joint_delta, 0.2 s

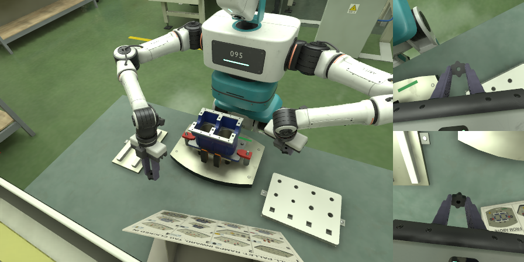R joints 93 28 -101 83 -97 74 -120, 577 -140 84, 22 -1 -98, 5 100 0, 33. L joints 105 60 -115 130 -73 91 52, 242 265 98, -39 10 -91, 23 97 1, 33. Torso joints 346. Base. Camera 818 277 796, -53 -39 -75, -51 85 -8

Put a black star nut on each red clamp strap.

R540566501659518515481467 L527447528411602472632467 T503 B500500500
